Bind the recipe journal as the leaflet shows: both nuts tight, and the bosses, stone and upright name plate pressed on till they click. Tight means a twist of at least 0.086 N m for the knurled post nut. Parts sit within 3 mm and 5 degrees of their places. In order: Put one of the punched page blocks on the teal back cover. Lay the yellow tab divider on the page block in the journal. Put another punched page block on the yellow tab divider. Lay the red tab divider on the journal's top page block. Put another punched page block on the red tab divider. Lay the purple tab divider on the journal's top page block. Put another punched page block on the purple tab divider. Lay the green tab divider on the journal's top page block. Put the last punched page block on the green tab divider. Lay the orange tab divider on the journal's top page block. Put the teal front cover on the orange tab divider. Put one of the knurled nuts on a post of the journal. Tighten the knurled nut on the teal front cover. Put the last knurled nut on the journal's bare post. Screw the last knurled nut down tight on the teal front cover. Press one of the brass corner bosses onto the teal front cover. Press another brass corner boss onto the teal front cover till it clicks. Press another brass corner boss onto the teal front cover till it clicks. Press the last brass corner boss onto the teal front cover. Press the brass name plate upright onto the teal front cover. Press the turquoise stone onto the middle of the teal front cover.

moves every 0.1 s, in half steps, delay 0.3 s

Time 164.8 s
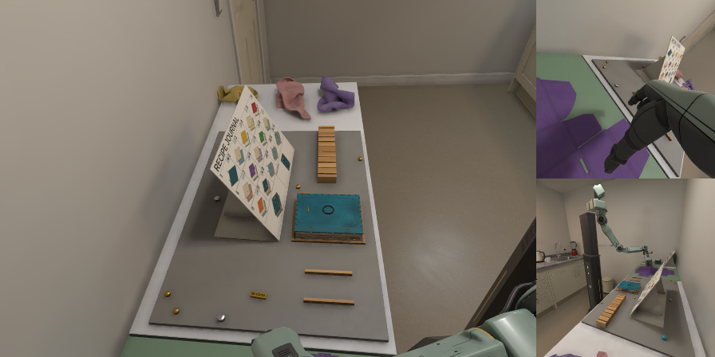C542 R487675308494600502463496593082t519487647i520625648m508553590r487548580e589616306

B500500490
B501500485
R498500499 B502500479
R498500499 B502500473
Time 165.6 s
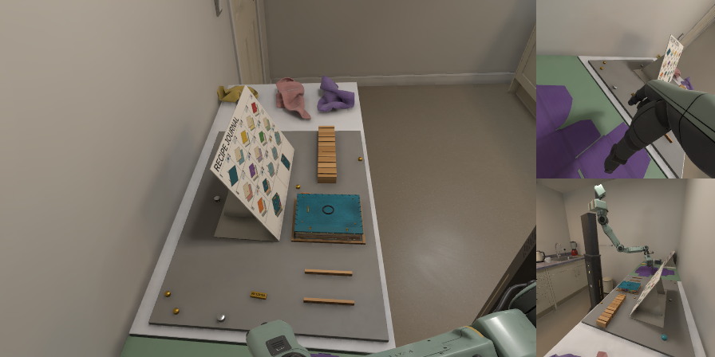C542 R484675315494600502468496595082t519487647i520625648m508553590r487548580e586616305

R500500500 B504500449
B505500445
B506500441
B505500439
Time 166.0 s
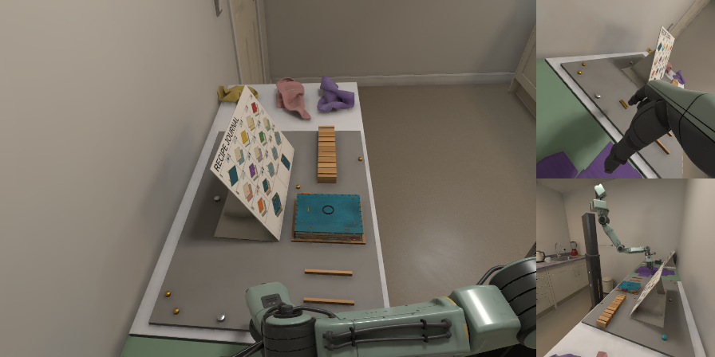C542 R482675336494600503481496598082t519487647i520625648m508553590r487548580e582616312

B505500436
B506500434
B506500433
R500500500 B506500432
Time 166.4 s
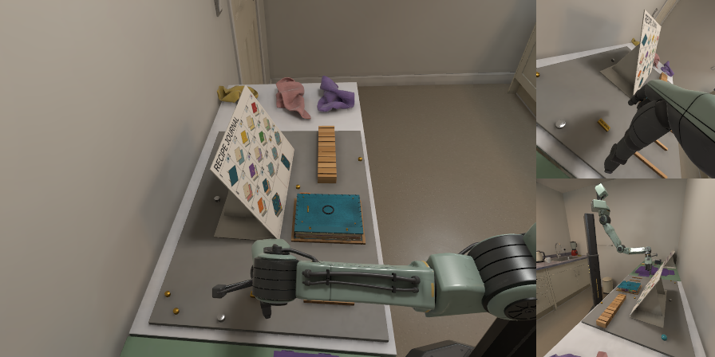C542 R484675365495600504499496600082t519487647i520625648m508553590r487548580e578616322

B506500431
B506500431
B506500432
B506500433
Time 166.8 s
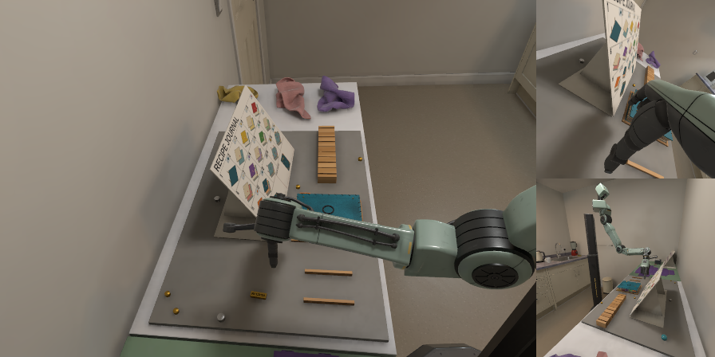C542 R493675396496600505520496598082t519487647i520625648m508553590r487548580e575616334

B506500434
B506500436
B506500439
B505500443
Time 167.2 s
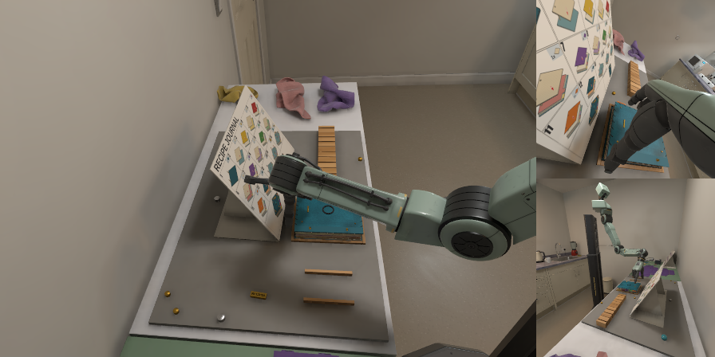C542 R507675424497600506540496592082t519487647i520625648m508553590r487548580e575616347

B505500446
B504500450
B504500454
B504500459
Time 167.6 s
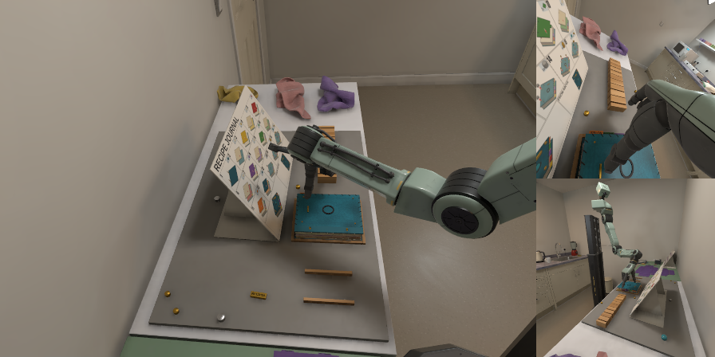C542 R525675447498600506556496583082t519487647i520625648m508553590r487548580e578616359

B504500464
R498500499 B503500470
B502500475
B502501481
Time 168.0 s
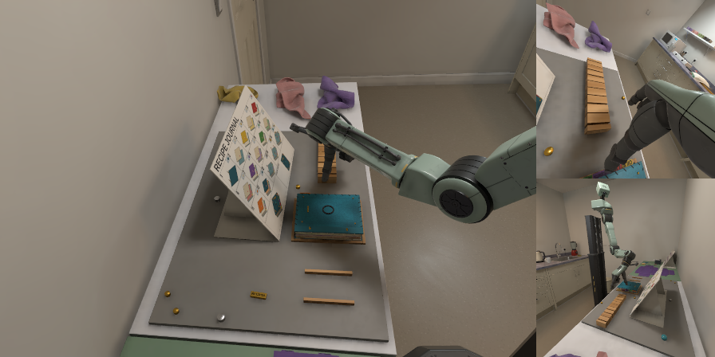C542 R540675461498600506567496574082t519487647i520625648m508553590r487548580e581616367

B501501487
R497498498 B501501492
hold
R498500499
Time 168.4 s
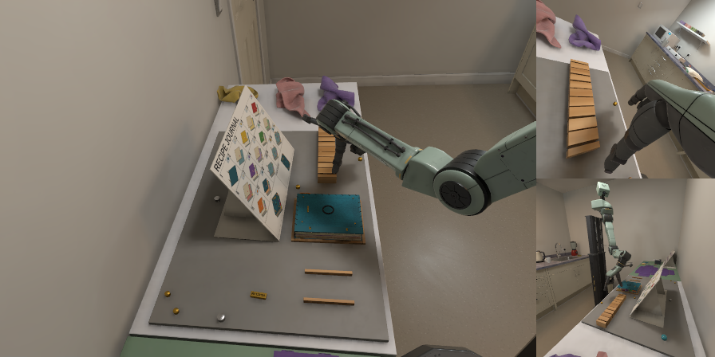C542 R549675467499600506572496569082t519487647i520625648m508553590r487548580e583616371

hold
hold
B500500500
hold
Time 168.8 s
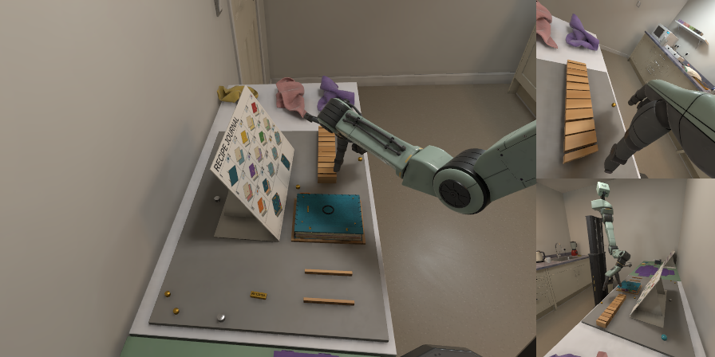C542 R550675468499600507573496569082t519487647i520625648m508553590r487548580e583616372

hold
hold
R491500485500490500500t500505502i499490502
R483500469500480500500t500508502i499487502
R476500456501472498500t500511501i500485501
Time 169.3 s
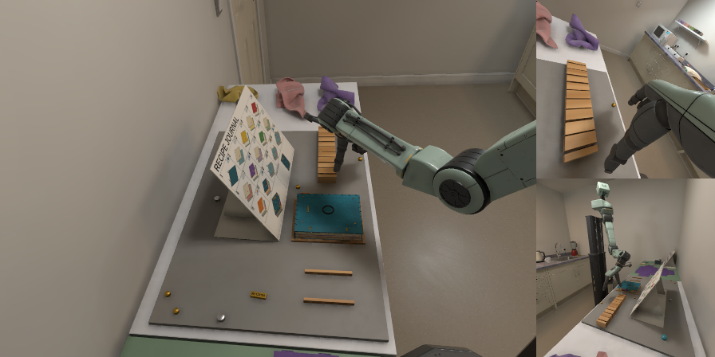C542 R550675468499600507573496569082t519487647i520625648m508553590r487548580e583616372

R471500450501468498500t500510500i500488500
R467502444498464499500t500508500i500489500
R464502445498462499500i500490494
R464502445500464500500t500502498i501489488
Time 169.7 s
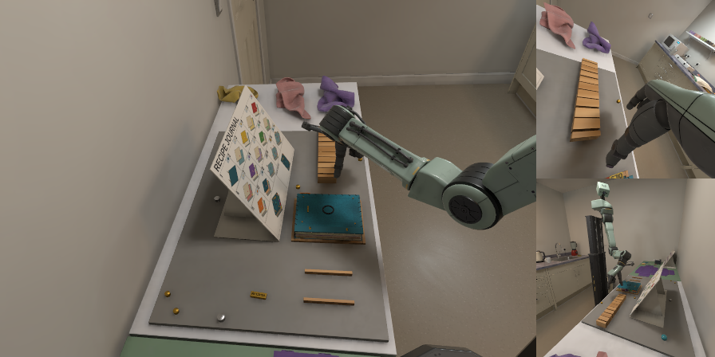C542 R546675461499600507560495580066t519496649i519610650m508553590r487548580e586620366

R464502445500464500500t500505499i502490483
R463502443500462500500t500508499i502491486
R461502442500462500500t500509495i502491492
R460504444500464500500t501510488i502491497
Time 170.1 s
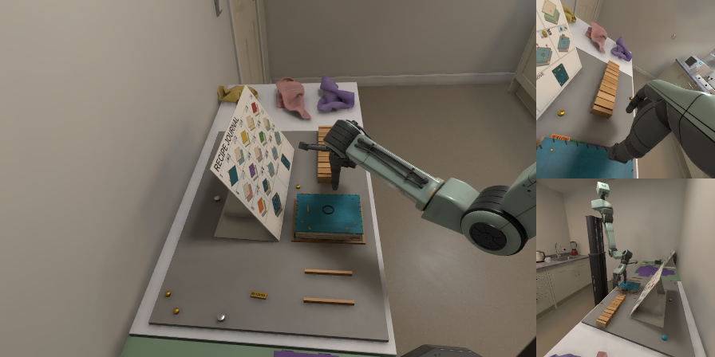C542 R538676449498600506536495593051t519503649i520595641m508553590r487548580e592625355

R459504445498464499500t502511482i500497499
R458504443498462499500t502511485i500496500
R458504443499462502500t501510491i500498500
R457504441499464502500t501510497
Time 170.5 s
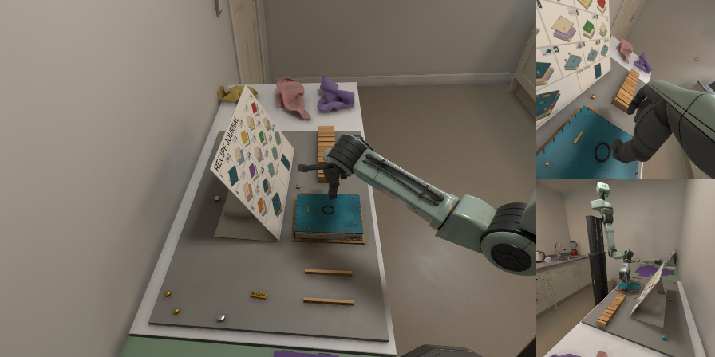C542 R529676436498600506508494600033t520516641i523583630m508553590r487548580e597628347

R456504443499464502500t500499501i500498499m500500499r500500499
R454506445498462499500t500495500i500499500r500500499
R452504445498462499500t500497499r499500500
R453504443499464502500t500504499r500500501
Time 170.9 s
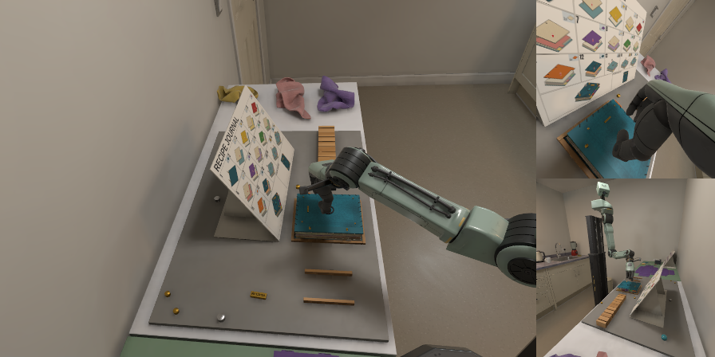C542 R519677423497600505479495598019t522529629i523581630m508553590r487548580e601629342

R454506445499464502500t501503499m500500501
R453508446497462500500t500505500
R452506445497462500500t500501500i500499500
R449506445499464502500t500504499i500496499m500500497r500500497
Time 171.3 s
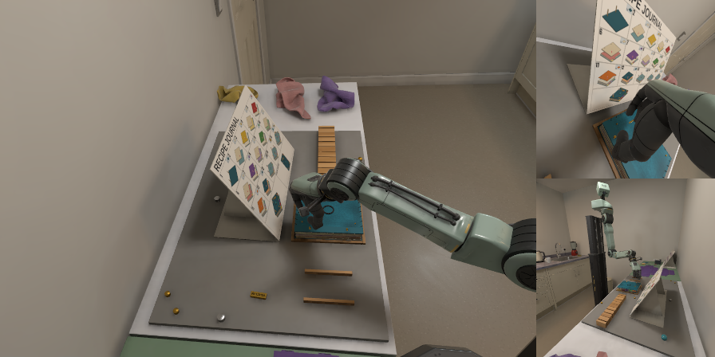C542 R509678410497600504452495588021t522527629i523581630m508553589r486548580e602629339

R450508447499464502500t500502500i500501500m501500500r500500499
R450508447500462500500i500499500
R451508449500462500500i500502500m500500502r500500501
R448508450497464500500i500501500r500500501
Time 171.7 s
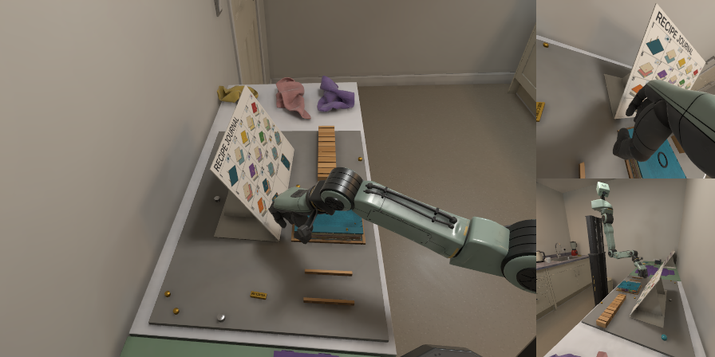C542 R498679398496600502429496570016t522530628i523579630m508553588r487548579e601629338

R449510451497464500500
R448510450499462502500
R449510451499462502500
R449510451500464500500
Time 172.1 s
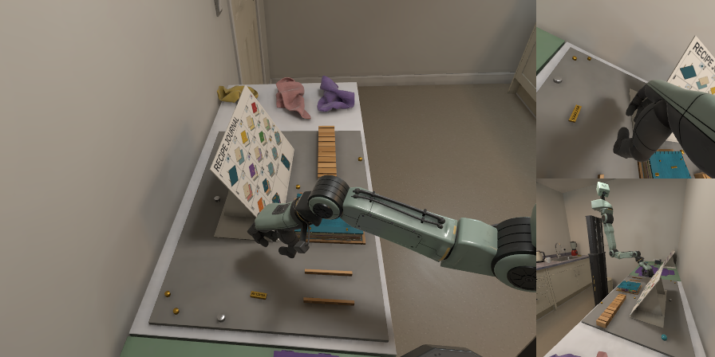C542 R487681386497600501412496548016t522531629i523581630m508552590r487548579e597628339

R449510451500464500500
R450512454497464500500
R449514455497464500500
R449514455500462500500
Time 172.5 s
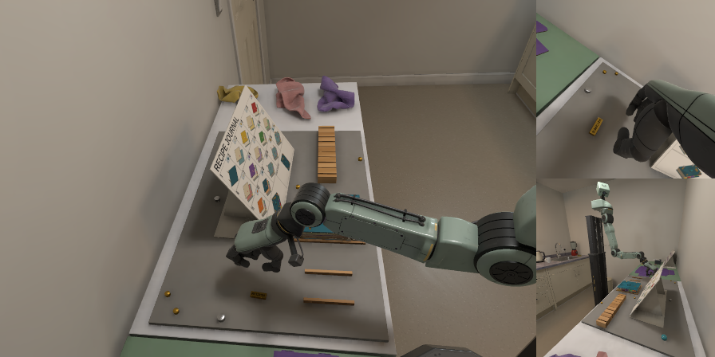C542 R476684375497600501402496520016t522531629i523581630m508553590r487548580e589627341

R450514457500462500500
R452514458500464500500
R457514464500468500500
R466514472497476500500
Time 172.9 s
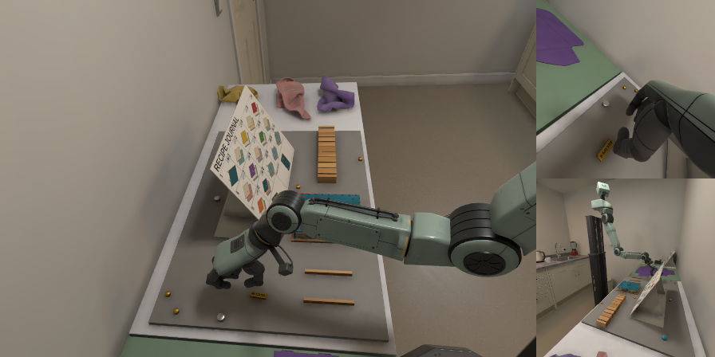C542 R465687364497600500400497491016t522531629i523581630m508553590r487548580e579623344

R478512483497484500500
R490506493500492500500
R498502499
hold
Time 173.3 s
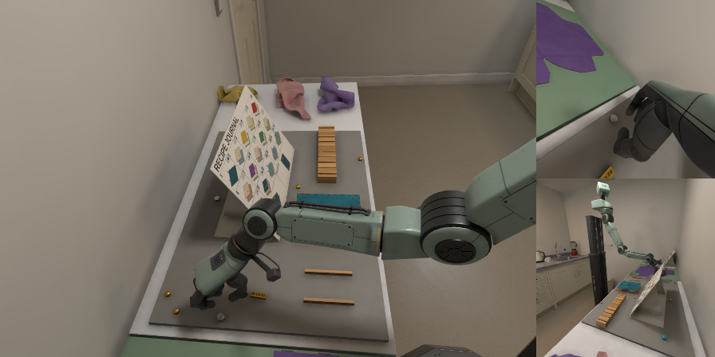C542 R456690357498600499405497470016t522531629i523581630m508553590r487548580e566617346

hold
R496514489
R494528478
R496528479
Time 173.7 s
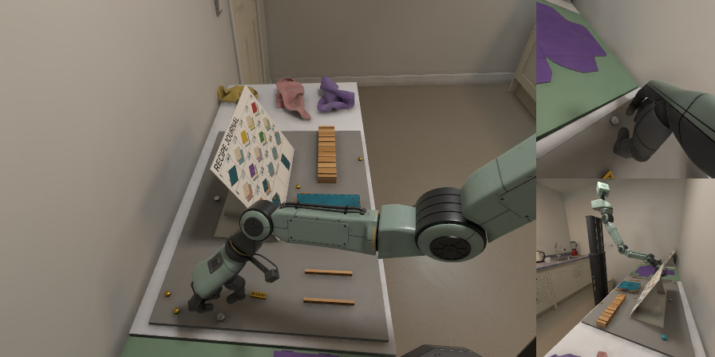C542 R456691356498600499405498468016t522531629i523581630m508553590r487548580e564615347

R500524487
R501522496
R500520500
R500512500
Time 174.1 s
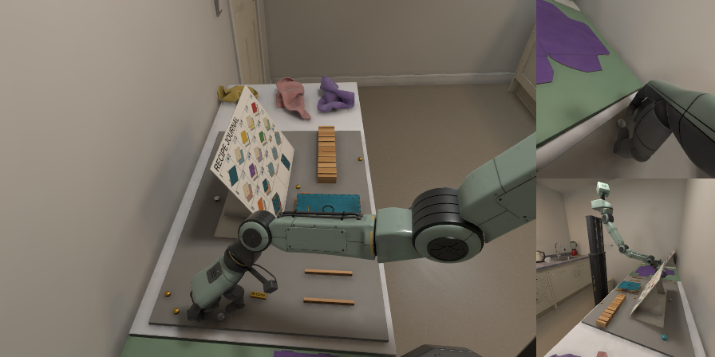C542 R454696353498600499405498468016t522531629i523581630m508553590r487548580e562615346

hold
R500500500
hold
Rt500502500i500499500
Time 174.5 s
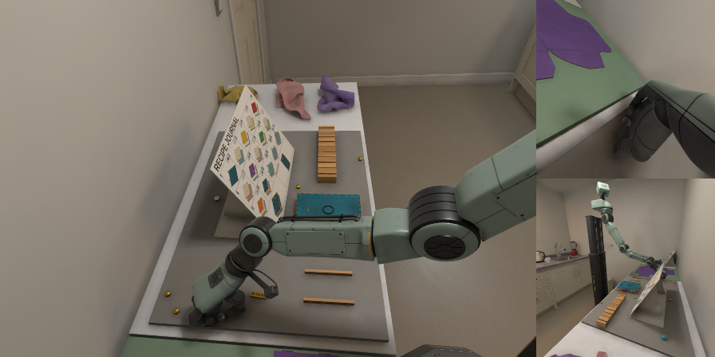C542 R455699353498600499405498468016t522531629i523581630m508553590r487548580e561614346

Rt500505500i500495500
hold
Ri500495500
Rt500502500i500495500
hold
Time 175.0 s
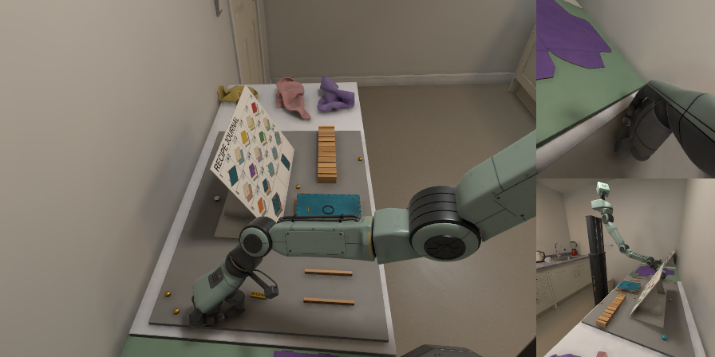C542 R455699353498600499405498468012t522534629i523579630m508553590r487548580e561614346

Rt500502500i500495500
Rt500502500i500495500
Rt500503500
Rt500500499i500499499m500500499
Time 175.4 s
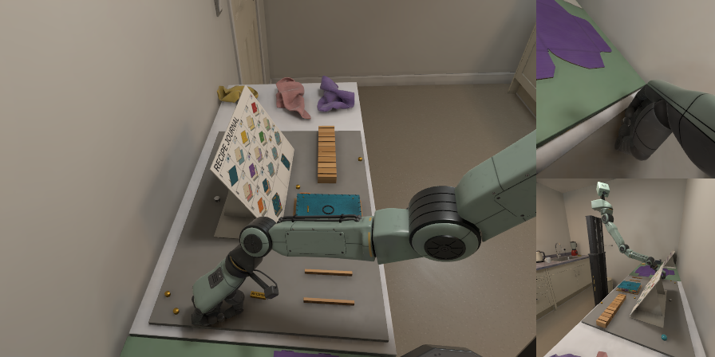C542 R455699353498600499405497468007t522537629i524573630m508552590r487548580e561614346

Rm500500496r500500497
Rr500500496
Rt501503499i501497499m500500496
Rm500500496r500501497
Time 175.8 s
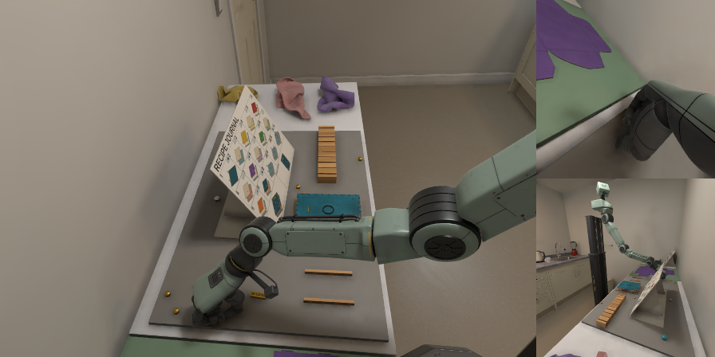C542 R455699353498600499405497468005t522537629i524571631m508553589r487548580e561614346

Ri500497500
R500498500r500501498
R500488500
R502478501
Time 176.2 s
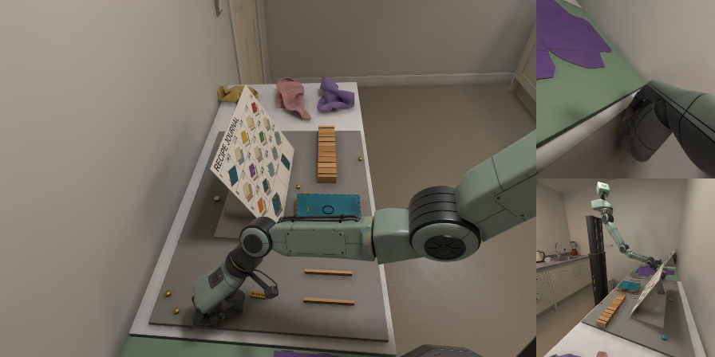C542 R455700353498600499405497468005t522537628i525571630m508553584r487549575e561614346

R513472510500494500500
R526474522501488498500
R547476541502478497500
R566480561502470497500
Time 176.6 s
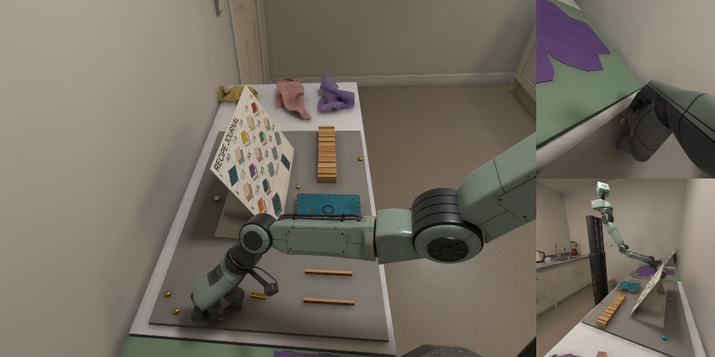C542 R455696353497600499405497468005t522538628i524571631m508553583r487550574e562615346

R576486571502466497500
R578488575501464496500
R579488578501464496500
R576488579501464496500
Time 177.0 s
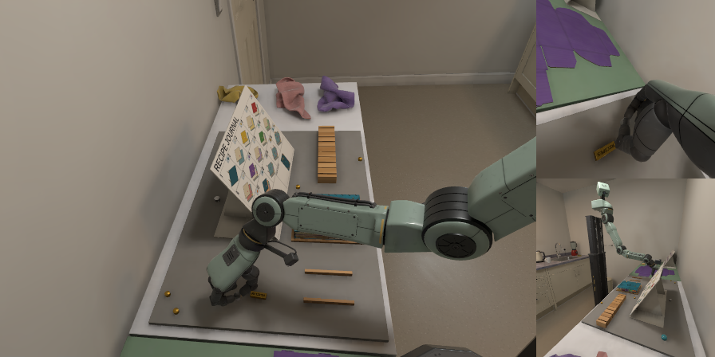C542 R467691363498600501413499451005t522538628i524571631m508553583r487550574e569617349

R575488580499466494500
R575488583498466496500
R571488585497466498500
R571488585497466498500
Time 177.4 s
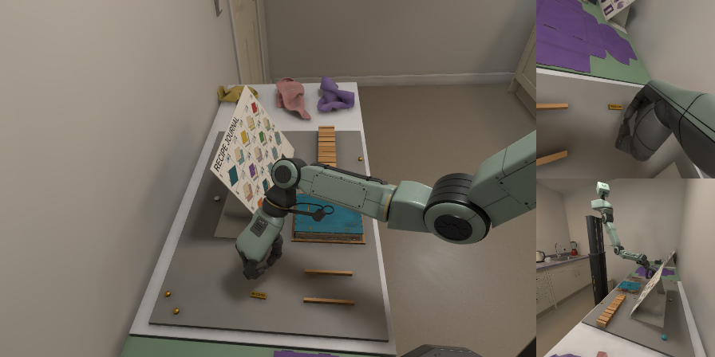C542 R484688381499600502429501429005t522538628i524571631m508553583r487550574e573618357

R568488583496468499500
R564490577496470499500
R549496561498476499500
R532500540498484499500
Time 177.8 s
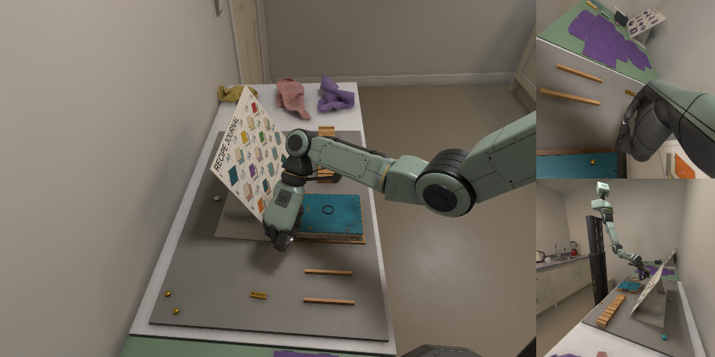C542 R499686399499600500449499414005t522538628i524571631m508553583r487550574e573613369

R515502519
R505500506
hold
hold
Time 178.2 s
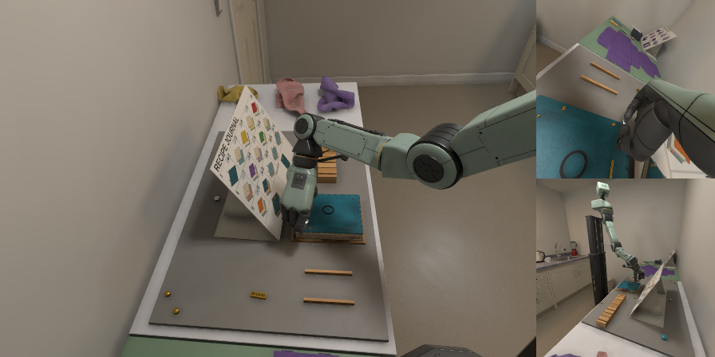C542 R509685410498600497463497407005t522538628i524571631m508553583r487550574e572607380

R509506495
R518514493
R515514494501502498500
R505510496501506498500
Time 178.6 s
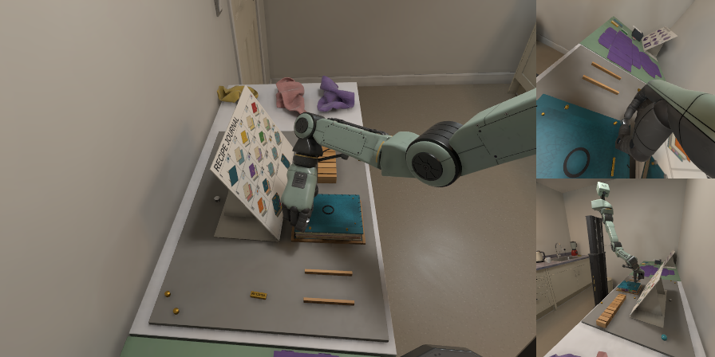C542 R509685411499600498463497407005t522538628i524571631m508553583r487550574e571606381

R500506500500512500500
R500502500500520500500
R502502501500526500500
R502502501499528502500
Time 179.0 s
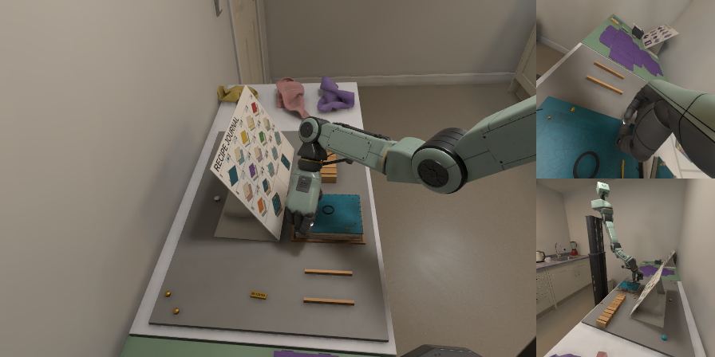C542 R512688410499600498460498408005t522538628i524571631m508553583r487550574e574609379

R502502501499528502500
R500502500500528500500
R500504500500528500500
R500504500500526500500
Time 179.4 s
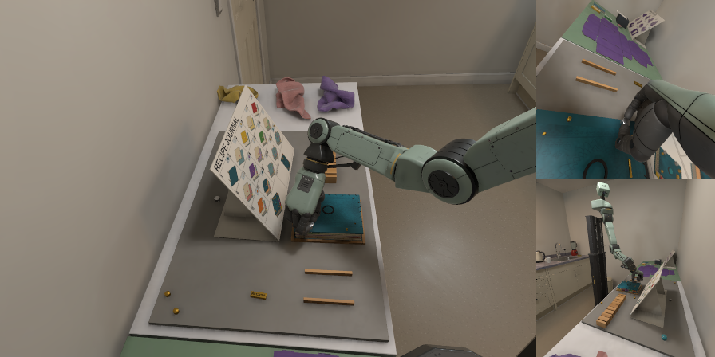C542 R512688410499600497443497418005t522538628i524571631m508553583r487550574e578613375

R500502500500522500500
R502502501502514501500
R500500503502506501500
R500500500500502500500
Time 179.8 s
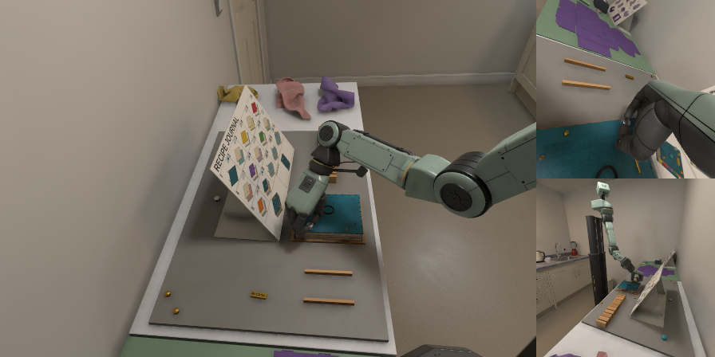C542 R512689410499600497427497431005t522538628i524571631m508553583r487550574e583617371

hold
hold
R502502501500512500500t500504499i501495497m500500499r500500499
R502504501500524500500t500506498i501494496m500500497r500501497
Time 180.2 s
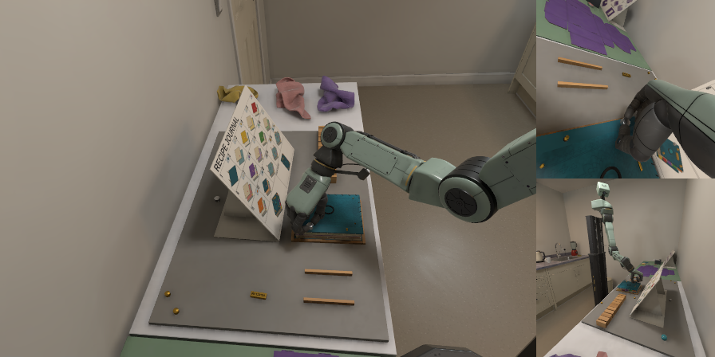C542 R512689410498600498424497435005t522538628i524571631m508553583r487550574e585618369

R503504500500526503500m500500496
R503504500502530501500i501493497r500501497
R503504500500548500500m500500497r500501497
R503502500500568500500m500501497
